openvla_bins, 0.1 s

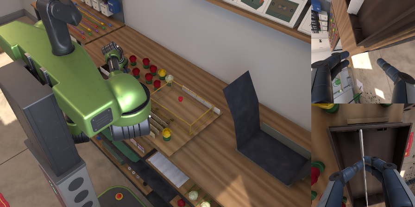R -206 -133 1679, -11 76 64, -72 38 -57, 0, tips 0 -5 144, 12 8 146, -12 7 146. L -440 -139 1684, -12 -11 99, 13 98 13, 65, tips 0 42 145, 12 -40 147, -12 -40 147. Base. Camera 1164, -3 -70 -71

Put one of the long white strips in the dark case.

128 129 130 128 128 128 0 128 128 128 128 128 128 128 128 128 128 128 128 128 128 128 132 128 128 128 128 128 128 128 128 128 128 128 128
